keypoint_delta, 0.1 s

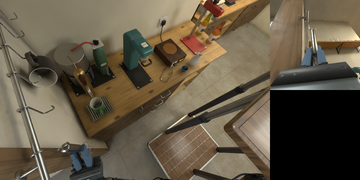R -139 434 -9, -16 -79 60, 96 1 27, 19. Camera 1749, 7 90 43, 100 -8 0

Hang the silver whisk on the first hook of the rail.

R499502501519501504483500495
